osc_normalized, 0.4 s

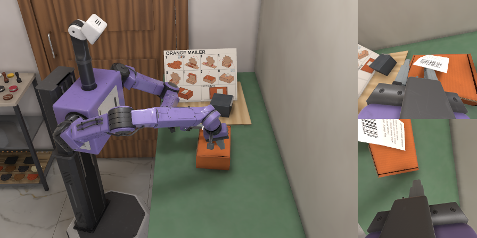R 650 -27 981, 24 30 -92, 94 14 29, 0. L 539 140 966, 80 48 -35, 30 -83 -47, 40. Base. Camera 804 -1181 2000, -23 77 -60, 96 26 -3

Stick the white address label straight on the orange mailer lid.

[0.042, 0.106, -0.038, -0.014, -0.062, -0.017, 1.00, 0.024, -0.100, -0.087, -0.019, -0.139, 0.310, 0.15, 0.000, 0.000, 0.000]
